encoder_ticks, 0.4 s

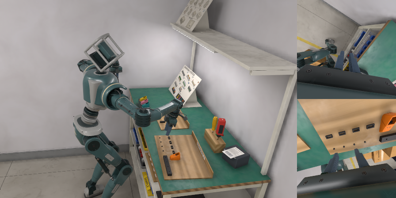R joints 99 88 -101 108 -81 98 -136, 325 -433 105, -21 9 -97, -39 -92 0, 50. L joints 140 96 -122 126 -82 107 -59, 299 399 181, 0 0 -100, 100 -3 0, 16. Torso joints 340. Base. Camera -507 -1593 997, 46 78 -42, 87 -48 5
3174,3049,904,3279,1129,3162,499,50,3645,3138,660,3485,1110,3267,1380,16,340,0,0,2048

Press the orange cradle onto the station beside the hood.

3139,3099,927,3078,1092,3211,259,50,3645,3137,660,3485,1110,3267,1380,16,340,0,0,2048
